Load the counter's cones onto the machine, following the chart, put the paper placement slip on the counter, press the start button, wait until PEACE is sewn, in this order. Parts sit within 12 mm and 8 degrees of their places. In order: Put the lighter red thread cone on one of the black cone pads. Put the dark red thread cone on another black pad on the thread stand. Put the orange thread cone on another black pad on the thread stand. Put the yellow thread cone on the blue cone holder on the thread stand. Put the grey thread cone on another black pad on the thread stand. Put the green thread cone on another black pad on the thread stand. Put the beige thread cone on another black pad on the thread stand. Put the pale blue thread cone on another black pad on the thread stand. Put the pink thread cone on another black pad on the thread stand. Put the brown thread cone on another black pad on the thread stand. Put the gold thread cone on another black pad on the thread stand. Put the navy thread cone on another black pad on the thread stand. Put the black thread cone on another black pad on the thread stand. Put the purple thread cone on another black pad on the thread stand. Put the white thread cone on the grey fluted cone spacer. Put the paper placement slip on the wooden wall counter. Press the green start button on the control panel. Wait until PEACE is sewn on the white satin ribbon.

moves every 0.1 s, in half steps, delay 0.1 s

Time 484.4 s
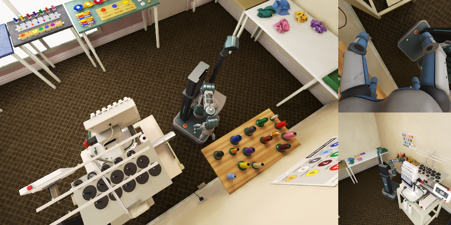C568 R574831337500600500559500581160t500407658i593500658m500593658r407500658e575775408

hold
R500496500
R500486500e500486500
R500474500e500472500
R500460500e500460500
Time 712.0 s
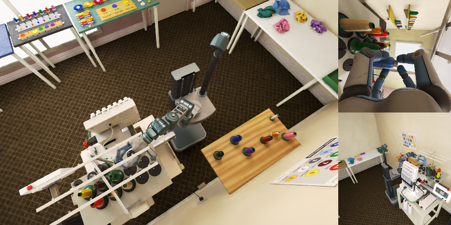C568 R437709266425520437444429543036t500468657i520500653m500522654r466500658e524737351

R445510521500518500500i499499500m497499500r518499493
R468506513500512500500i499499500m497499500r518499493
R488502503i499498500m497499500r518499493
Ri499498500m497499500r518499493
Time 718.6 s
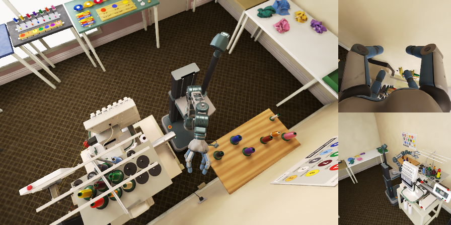C568 R540733260492536407429432480084t500448658i551500658m500551658r449500657e542744383

R631526503503466498500
R630526506502466499500
R630526509503466501500
R630526513503466501500
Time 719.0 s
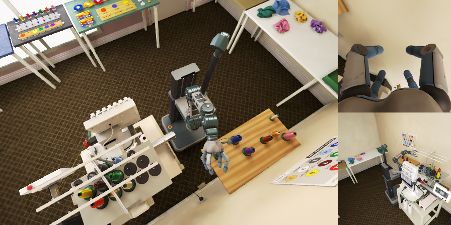C568 R568739260515538409436433462084t500448658i552500658m500551658r448500657e541745382

R630528516503468501500e491496475
R626528518502468499500e496494472
R627528520502468499500e505492471
R627528523502470499500e512490471
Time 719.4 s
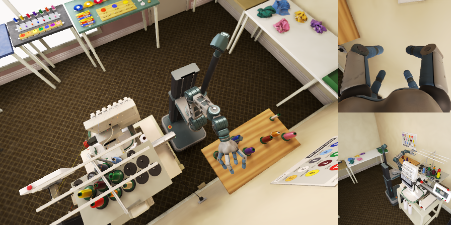C568 R596744264535539415447434447084t500448658i552500658m500551658r448500657e540744378

R629528526503470501500e517488467
R627530530501472502500e522488467
R624530534500472500500
R624532537500472500500
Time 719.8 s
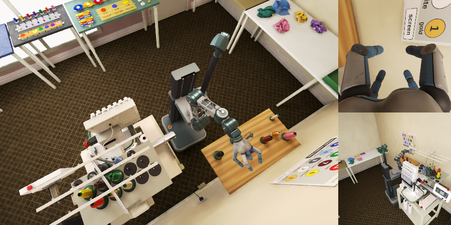C568 R620750268551540424458434437084t500448658i552500658m500551658r448500657e544742371

R624532537502474499500
R623532539501474497500
R623532542499474498500
R620532546499476498500
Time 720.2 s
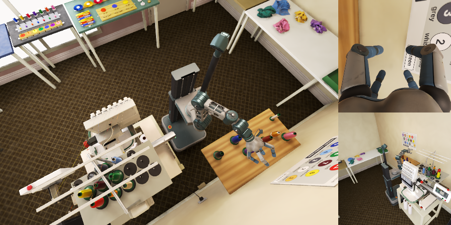C568 R650758277566541437472435429084t500448658i552500658m500551658r448500657e552739364

R620534549498476497500
R616536551498478497500
R615536552498478497500
R615536556498478497500
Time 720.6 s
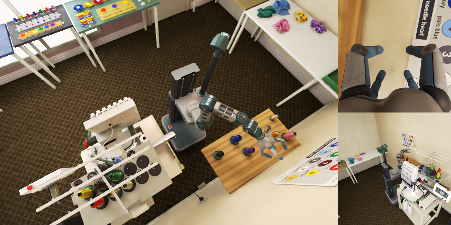C568 R676765288576539448484434426084t500448658i552500658m500551658r448500657e564737358

R614538558498478494500
R612538559498480494500
R611540561498480494500
R611540564497482492500
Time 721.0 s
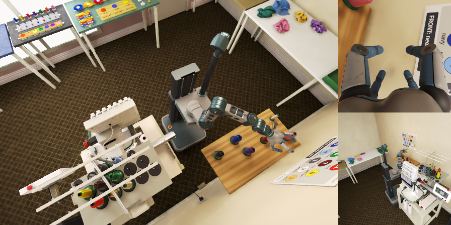C568 R700773300584536460493434425084t500448658i552500658m500551658r448500657e580737354

R608540564496482491500
R606540565496482491500
R605542566497482492500
R597540561497484492500
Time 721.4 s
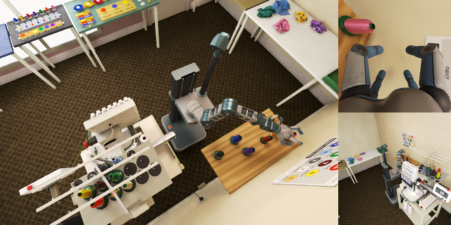C568 R724781314591531471499433426084t500448658i552500658m500551658r448500657e599740353

R582534554497486492500
R562526541497490492500
R545518528498494494500
R525510517500496496500
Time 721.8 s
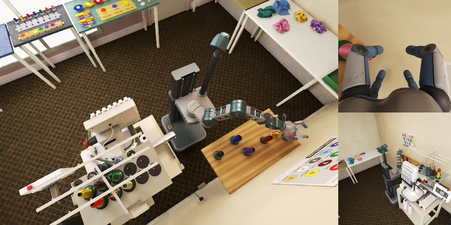C568 R742789326595526480504432427084t500448658i552500658m500551658r448500657e615745354

hold
hold
R499498498
hold
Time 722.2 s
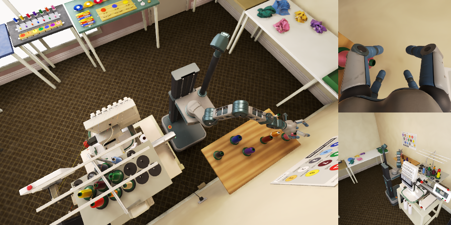C568 R745790329595524482504431427084t500448658i552500658m500551658r448500657e618747354

R499502498
R495514496
R492528495
R492542495
R494548494
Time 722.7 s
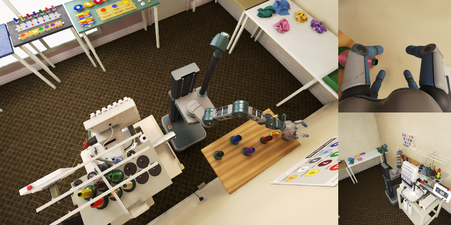C568 R745792328595524482504431427084t500448658i552500658m500551658r448500657e618747354

R495548496
R499540498
R500528500
R500518500
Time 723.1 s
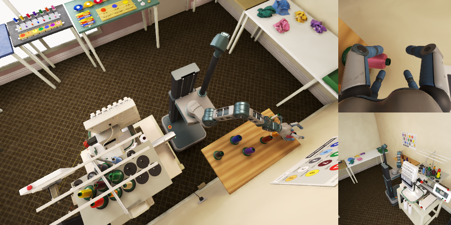C568 R744802327595524482503431427084t500448658i552500658m500551658r448500657e621749352

R498508501
hold
hold
R500500500t500506500i494500500m500494500r506500500
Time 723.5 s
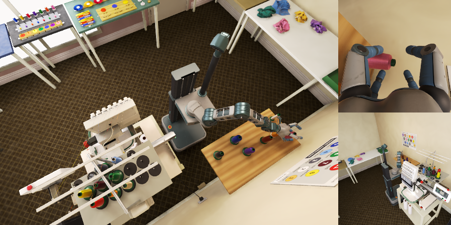C568 R744805328595524482504431427084t500448658i552500658m500551658r448500657e622750352

Rt500512500i488500500m500488500r512500500
Rt500513500i488500500m500488500r512500500
Rt500499500i487500500m500488500r512500500
Rt500502500i495500500m500495500r501500500
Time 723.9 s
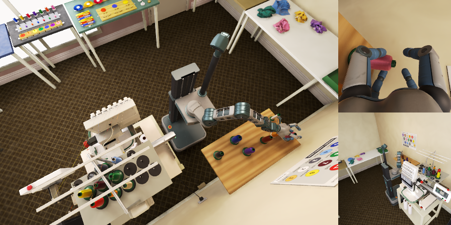C568 R744805328595524482504431427063t500459658i541500658m500541658r457500658e622750352

Rt500507498i493500498m500494498r508500498
Rt500516495i488500495m500488495r514500495
Rt500517494i483500492m500482492r521500492
Rt500514495i486500494m500486494r521500492
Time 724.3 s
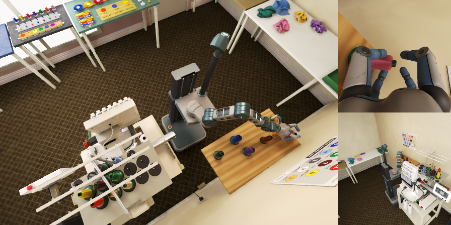C568 R744805328595524482504431427055t500460657i533500656m500534656r459500658e622750352

Ri493500497m500492497
Rt500512497m500498500r521500493
Rm500500501
hold
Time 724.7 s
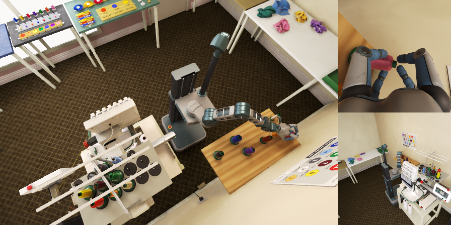C568 R744805328595524482504431427040t500462656i521500651m500521651r460500657e622750352

hold
R500492500
R500482500
R500468500
R500454500
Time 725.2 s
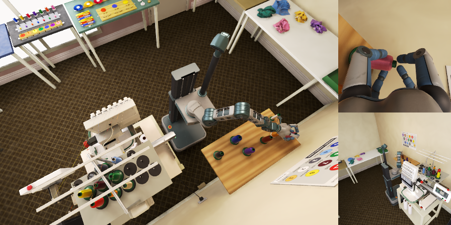C568 R744804328595524482504431427040t500462657i521500651m500521651r460500657e622750352

R500440500
R499428498
R499418498
R497412499
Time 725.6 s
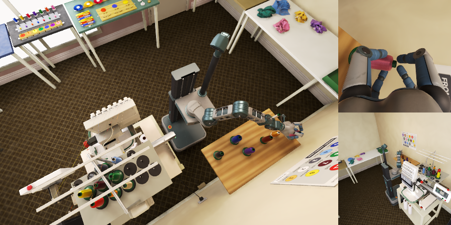C568 R744791328595524482504431427040t500462657i521500651m500521652r460500657e617747353

R498416501
R501426502
R501444502
R500460500
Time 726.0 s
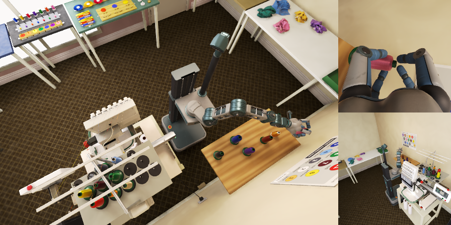C568 R744774328595524482504431427040t500462657i521500651m500521652r460500657e613744355

R499478498
hold
hold
hold
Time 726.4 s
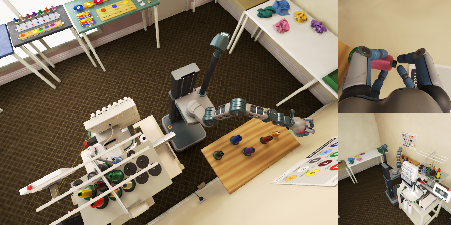C568 R744769327595524482504431427040t500462657i521500651m500521652r460500657e612743355

R487494494501504502500
R470486484501506502500
R451476472500512504500r521501493
R432470458502516506500r521501493
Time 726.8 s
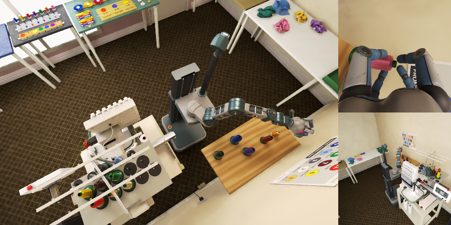C568 R740767325594525479502432427040t500462657i521500651m500521652r460500657e610742356

R415460450502520506500r521501493e431482500
R400454441502522506500r521501493
R391452435503524508500r521501493
R389452436503526508500t500512497r521501493
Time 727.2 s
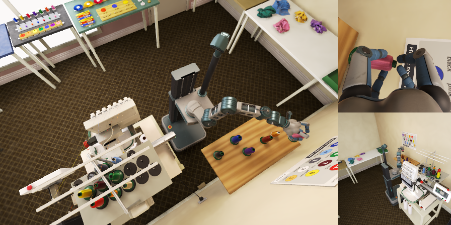C568 R721759314589530466494432427040t500462657i521500651m500521652r460500657e596738356

R389454436502526506500r521501493
R388454434503526505500r521502493
R387456435502526503500r521502492
R389458439502526503500r521502492
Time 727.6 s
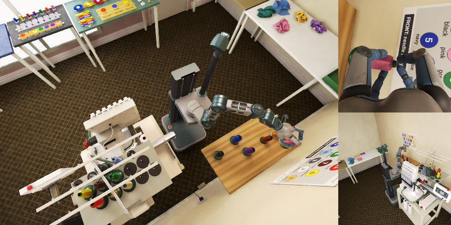C568 R697750300580534451483433427040t500462657i521500651m500521652r460500657e581737358

R386458442502526503500r521502492
R384458442501526502500t500512496r521502492
R382460443499526503500r521502493
R380464444499526503500r521502493
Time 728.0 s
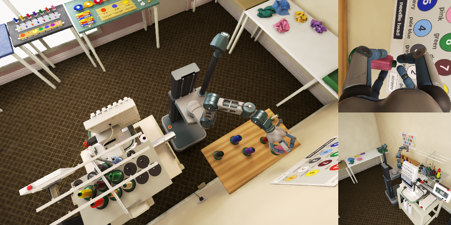C568 R673741288570535437471434431041t500461657i521500651m500521652r460500657e569737361

R381464448500526500500r521502493
R379464452500528500500r521502493
R378464455498528501500r521502493
R379468457498528501500r521502493
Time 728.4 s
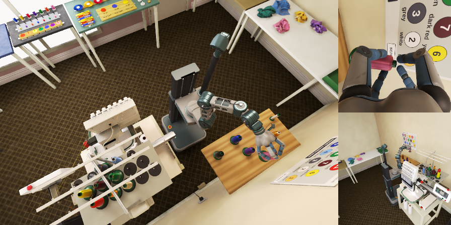C568 R647734277556535425459433438041t500461657i521500651m500521652r460500657e561739366

R375468457497530499500r521502493
R375468462497530499500r521502493
R375470464497530499500r521502493
R374472467497530499500r521502493
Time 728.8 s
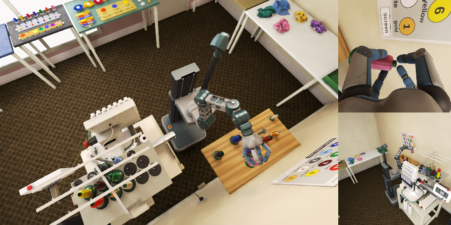C568 R621727268540534415447432449041t500461657i521500651m500521652r460500657e556741370

R372472468497530499500r521502493
R373470473497532499500r521502493
R372472476497532499500r521502493
R372474478498532501500r521502493
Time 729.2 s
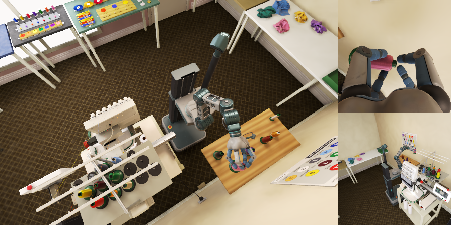C568 R593721262520532407437432463041t500461657i521500651m500521652r460500657e555741373

R370474479498534501500r521502493
R370474484497534499500r521502493
R371476486496534500500r521502493
R368478488496534500500r521502493
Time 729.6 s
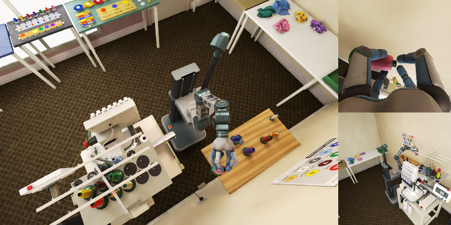C568 R565716258498530405430432480041t500461657i521500651m500521652r460500657e556740373

R369480489497534502500r521502493
R370482491497534502500r521502493e495492474
R368482495496536500500r521502493
R367484498496536500500r521502493
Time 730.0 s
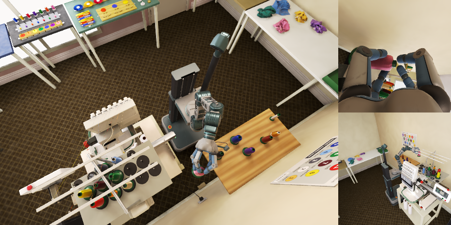C568 R537711255475528407428431499041t500461657i521500651m500521652r460500657e555739369

R369486499497534502500r521502493
R370488501497534502500r521502493
R366490503497534502500r521502493
R369492504497534502500r521502493
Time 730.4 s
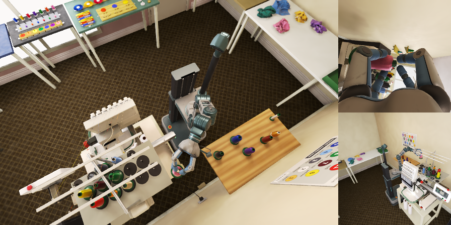C568 R508709256452526416431430518041t500461657i521500651m500521652r460500657e553737362

R376496504498532504500r521502493
R383498504498528504500r521502493
R388500508498526504500r521502493
R389502510497526502500r521502493
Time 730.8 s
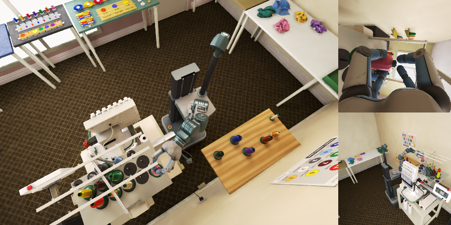C568 R481708257435524428438429533041t500461657i521500651m500521652r460500657e549737352

R393504507495526503500r521502493
R395506506496526505500r521502493
R400508508496522505500r521502493
R410508508498520504500r521502493
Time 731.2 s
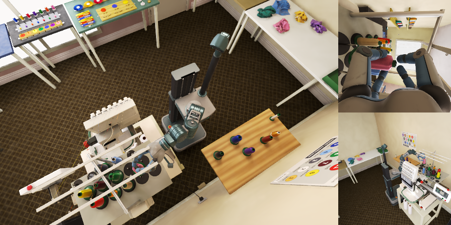C568 R458709259422521441447429546041t500461657i521500651m500521652r460500657e542737343

R432506509498516504500r521502493
R456504505498510504500r521502493
R479502504r521502493
R492500503500502500500r521502493
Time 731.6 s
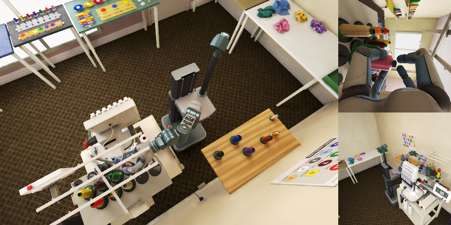C568 R445710260416518448453429552041t500461657i521500651m500521652r460500657e535739338

Rr521502493
Rr521502493
Rr521502493
R501498502r521502493
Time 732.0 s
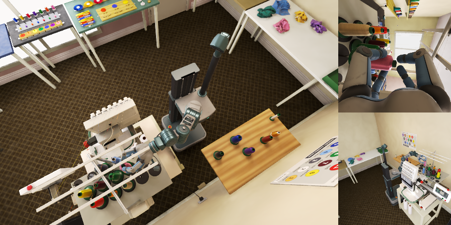C568 R444710260416518449453429552041t500461657i521500651m500521652r460500657e535739337

Rr521502493
R503498501r521502493
R503498501r521502493
Rr521502493
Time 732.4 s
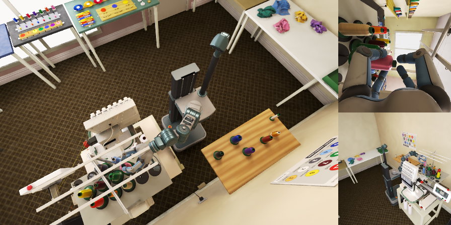C568 R444710261416518449453429552041t500461657i521500651m500521652r460500657e535739337

Rr521502493
Rr521503493
Rr521503493
R500502500r521503493
R497510499r521503493
R497518499r521503493
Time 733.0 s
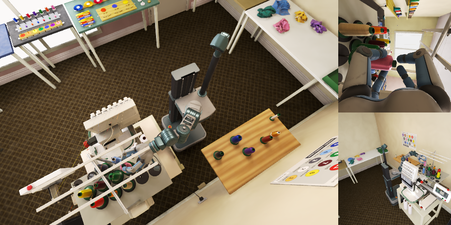C568 R445710260416518449453429552041t500461657i521500651m500521652r460500657e535739337

R497524499r521503493
R499528498r521503493
R496532498502500496500r521503493
R494536499503500493500r521503493
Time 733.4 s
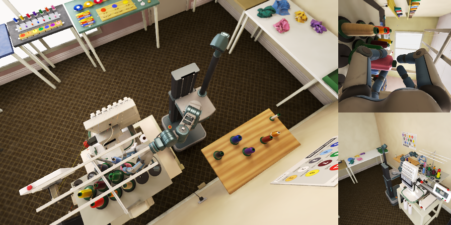C568 R444715260416518449453429552041t500461657i521500651m500521652r460500657e536738341

R493540497505500492500r521503493
R495540496503500493500r521503493
R495538496504500495500r521503493
R496534498504500495500r521503493
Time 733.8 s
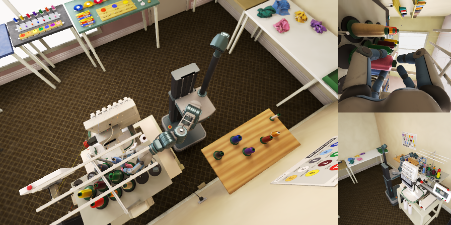C568 R443723260417523449450430550041t500461657i521500651m500521652r460500657e536738342

R497528499r521503493
R500520500r521503493
R501512502r521503493
R501506502r521503493
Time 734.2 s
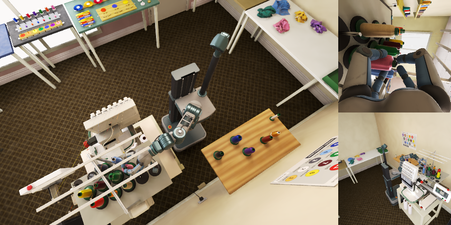C568 R442730259417526450448430549041t500461657i521500651m500521652r460500657e536738344

Rr521503493
R500500500r521503493
Rr521503493
Rr521503493
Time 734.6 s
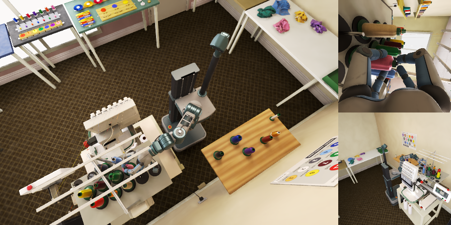C568 R442731259417526450448430549041t500461657i521500651m500521652r460500657e536738344

Rt500509498r516502495
Rt500503499r506501499
Rt500499500i501500500m500501500r499500500
Rt500497500i503500501m500503501r497500500
